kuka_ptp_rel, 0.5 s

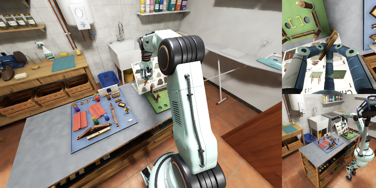R joints 15 30 72 0 72 -55, 547 -155 233, -3 -3 -100, 76 64 -4, 4, tips 0 -14 147, 7 6 145, -6 5 146. Torso joints 292. Base. Camera 41 171 684, 60 -33 -73, -48 -87 0

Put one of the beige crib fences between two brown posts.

PTP_REL {A1 13.00, A2 1.89, A3 -3.84, A4 -0.27, A5 2.18, A6 -35.89}
GRIP(0.0)
